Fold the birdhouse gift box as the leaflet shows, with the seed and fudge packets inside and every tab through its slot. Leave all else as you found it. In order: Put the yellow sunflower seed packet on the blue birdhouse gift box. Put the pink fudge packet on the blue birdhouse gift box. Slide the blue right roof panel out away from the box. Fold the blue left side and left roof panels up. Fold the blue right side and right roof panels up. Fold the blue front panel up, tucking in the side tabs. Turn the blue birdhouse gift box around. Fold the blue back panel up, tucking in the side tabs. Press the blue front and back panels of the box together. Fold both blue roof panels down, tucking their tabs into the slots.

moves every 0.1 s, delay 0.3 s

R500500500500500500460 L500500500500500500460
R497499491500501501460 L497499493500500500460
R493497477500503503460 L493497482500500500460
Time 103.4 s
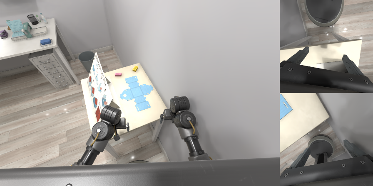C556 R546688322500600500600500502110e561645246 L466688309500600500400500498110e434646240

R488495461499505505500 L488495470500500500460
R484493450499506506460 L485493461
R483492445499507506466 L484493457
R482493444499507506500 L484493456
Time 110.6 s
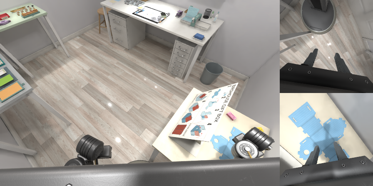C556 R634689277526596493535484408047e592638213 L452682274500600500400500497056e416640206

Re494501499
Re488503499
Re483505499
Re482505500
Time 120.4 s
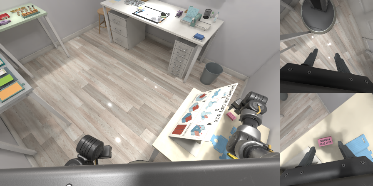C556 R657696336516598508545500411074e600631272 L452682274500600500400500497056e416640206

R504523503500500500497
R502513502
R501504500501500500497
hold
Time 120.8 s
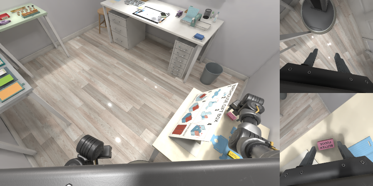C556 R659703337515599507546500411070e602628275 L452682274500600500400500497056e416640206

R499500500500500500497
R500500500
R500500500500500500497
R500500500
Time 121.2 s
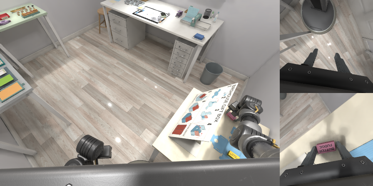C556 R659707337515598508546500411064e603627277 L452682274500600500400500497056e416640206

R499500500500500500497
R500499500
R500499500500500500497
hold
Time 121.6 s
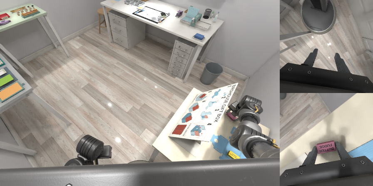C556 R659707337515598508546500411058e603627277 L452682274500600500400500497056e416640206

R500498500
R500486499
R498474495500499500500
R494474480500496500500
R488483460500493500500
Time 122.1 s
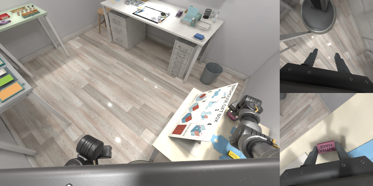C556 R659706337515598508546500411054e603627277 L452682274500600500400500497056e416640206

R483494443500490500500
R482499434500488500500
R481502430499488500500
R481502430499488500500
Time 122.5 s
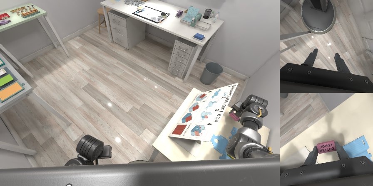C556 R657698331515598509550500413054e598633268 L452682274500600500400500497056e416640206

R480503432499488500500
R481503435500489500500
R484502446500491500500
R488502459499493500500
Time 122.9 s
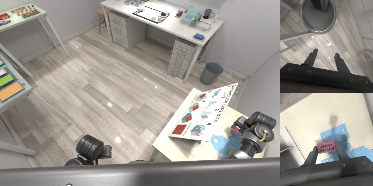C556 R649698302513598511564500423054e578644248 L452682274500600500400500497056e416640206

R494501478499496500500
R498501491
hold
R500501500
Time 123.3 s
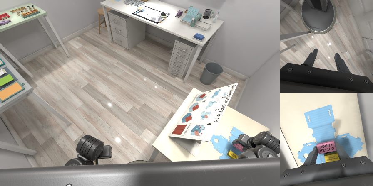C556 R643698284512598513573500431054e567646245 L452682274500600500400500497056e416640206

hold
R500505500
R500514500
R501520500
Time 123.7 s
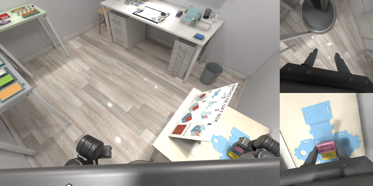C556 R642699282512598513573500432054e566646244 L452682274500600500400500497056e416640206

R501519500
R501512500500500500514
hold
hold
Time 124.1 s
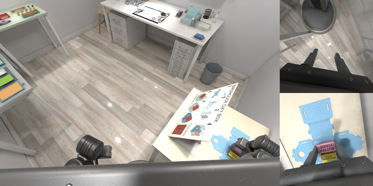C556 R643704282512599512573500432054e568646241 L452682274500600500400500497056e416640206

R499500500
hold
hold
R499493499
